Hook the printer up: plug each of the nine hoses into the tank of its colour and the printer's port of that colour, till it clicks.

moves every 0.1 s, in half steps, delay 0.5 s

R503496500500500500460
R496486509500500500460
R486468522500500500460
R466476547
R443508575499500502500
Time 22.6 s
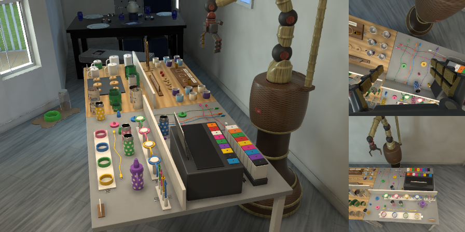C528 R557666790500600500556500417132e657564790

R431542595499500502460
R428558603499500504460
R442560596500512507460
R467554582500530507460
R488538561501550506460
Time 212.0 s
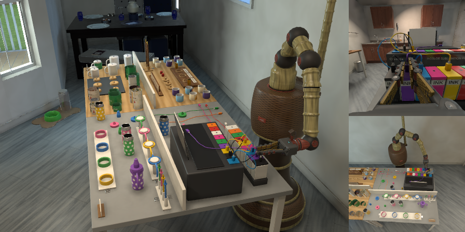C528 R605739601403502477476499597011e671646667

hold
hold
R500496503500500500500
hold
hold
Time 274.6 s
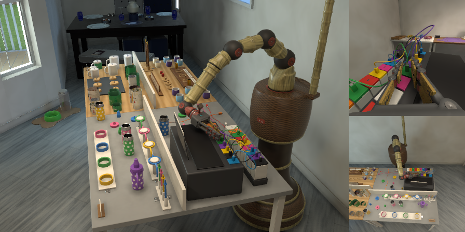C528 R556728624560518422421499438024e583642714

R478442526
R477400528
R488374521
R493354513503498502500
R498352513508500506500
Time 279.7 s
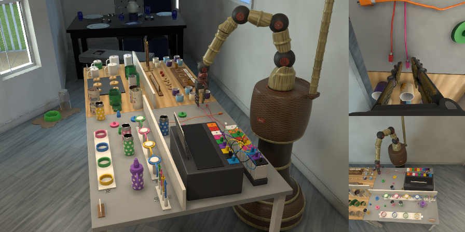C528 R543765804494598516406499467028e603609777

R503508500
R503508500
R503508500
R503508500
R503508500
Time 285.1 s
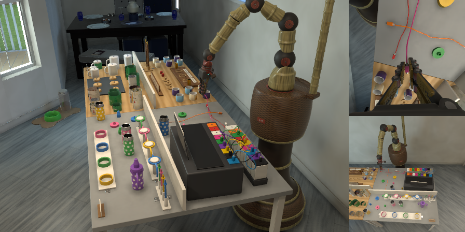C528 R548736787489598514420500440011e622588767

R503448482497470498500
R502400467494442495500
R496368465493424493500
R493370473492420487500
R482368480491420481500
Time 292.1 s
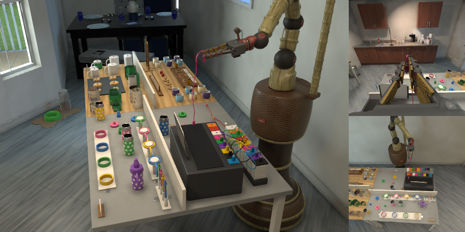C528 R540631648404517476476499597011e660573743

R500506503
R501506506
R501506506
R499504504
R500504503
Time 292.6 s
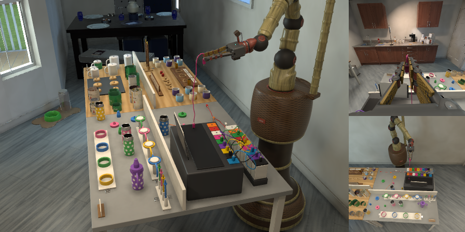C528 R540633648404517476476499597011e660574742

R500506500
R507508483
R511510461
R519516433
R524524413
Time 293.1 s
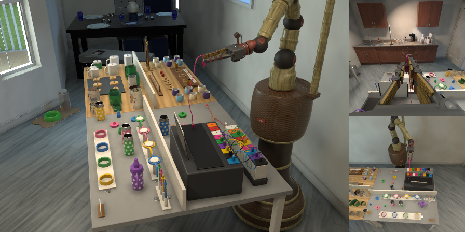C528 R540636648404517476476499597011e659574741

R527542411
R529558422
R541570443
R556572464
R578560488
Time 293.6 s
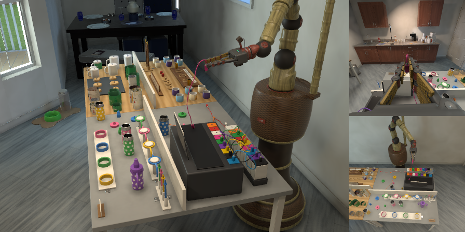C528 R543640635404518477476499597011e656577731

R595544505
R602538512
R598546515
R590560509
R581572504
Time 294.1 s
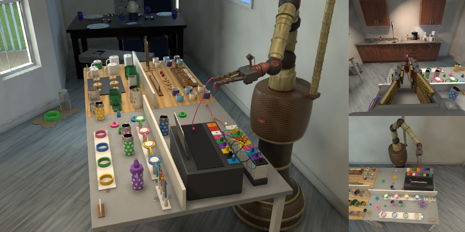C528 R556657621404517476476499597011e654584717

R573582501
R567586499
R559590501
R550596502
R540600502
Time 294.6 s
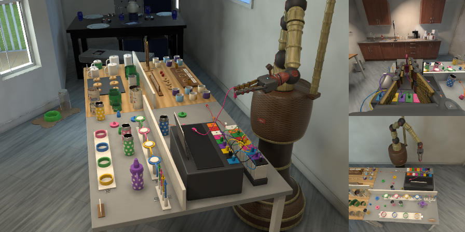C528 R582674623404517476476499597011e662586714

R532604501
R520606502
R513608502
R505604504
R502596504498498499500
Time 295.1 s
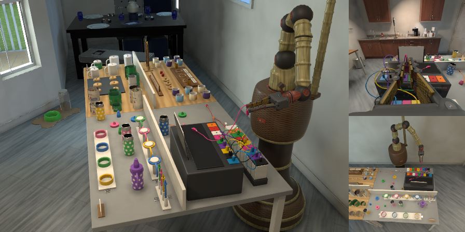C528 R595696623404517477476499597011e666598700

R501578506
R502558504
R500530503
hold
hold
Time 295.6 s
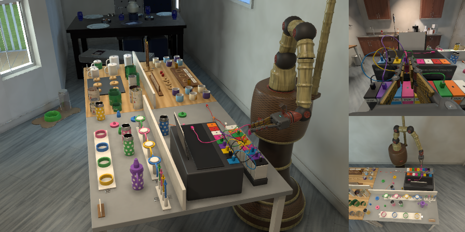C528 R598724622404517477476499597011e667617685

hold
hold
hold
R502496501
hold
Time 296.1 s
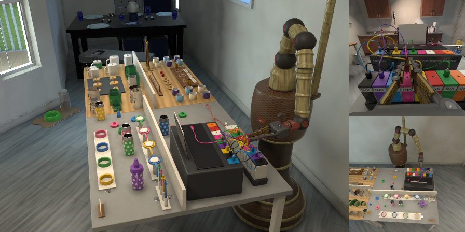C528 R598732622405517476475499597011e666624681

R502496501
hold
hold
hold
R501498506
R503502507
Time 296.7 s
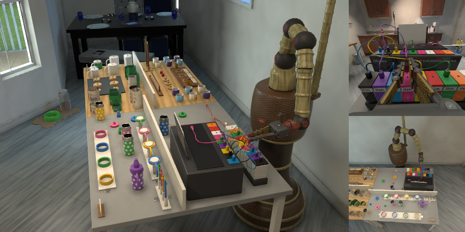C528 R598732622405517476475499597011e667624681

R503504507
R502506504
R500506503
R500508503
R500508503
R500508503
R500506503
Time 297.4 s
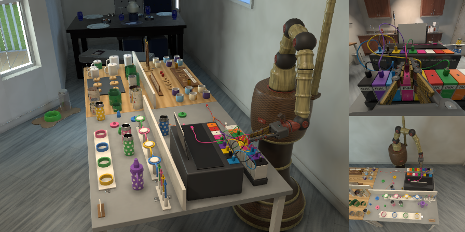C528 R599733623405517476475499597011e667625681

R499506502500500497500
R499508502501500496500
R499510502
R499514502501498496500
R500516503
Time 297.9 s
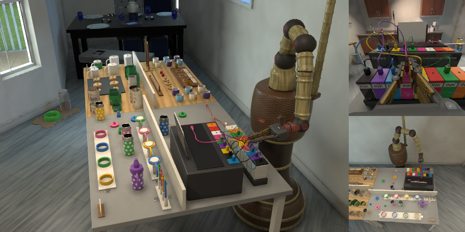C528 R599736623404517476475499597011e667627679

R499520504
R499522504
R499522504
R499522504
R499528504
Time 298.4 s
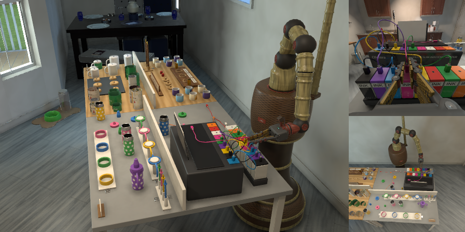C528 R599737623405518476475499597011e666628679

R498532503502500494500
R498536503
R498498499501500498500
hold
R497498500500498497500
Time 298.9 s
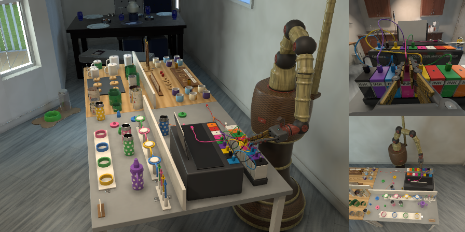C528 R599738623404516476475499597011e666630678

hold
hold
hold
R500496503500500500500
hold
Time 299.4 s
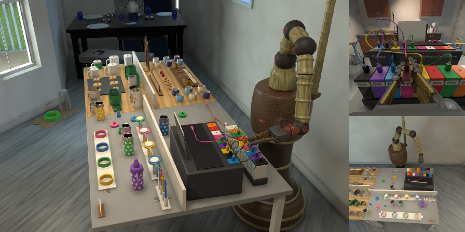C528 R599738622404516476476499597011e667630678

hold
hold
hold
hold
hold
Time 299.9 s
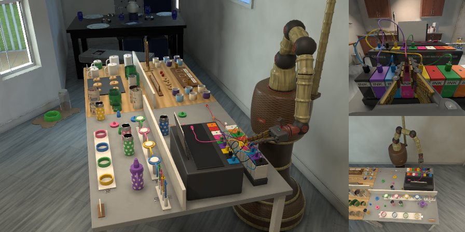C528 R599738622404516476476498597011e667630678

hold
R502496504500500500513
hold
hold
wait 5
R515466506498500499504
